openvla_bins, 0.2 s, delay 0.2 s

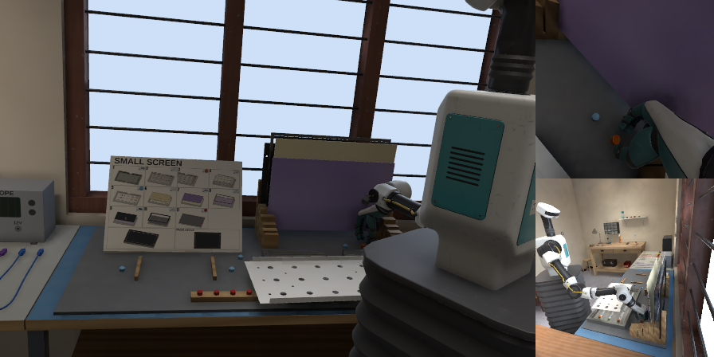R 332 205 1595, -9 97 24, -42 -25 87, 25, tips 15 27 125, 23 67 125, 6 67 125, -10 41 66, -21 39 60. Base. Camera 1433, 8 -96 -25

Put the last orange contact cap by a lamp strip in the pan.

128 128 128 128 128 128 66 128 128 128 128 128 128 128 128 128 128 128 128 128 128 128 128 128 128
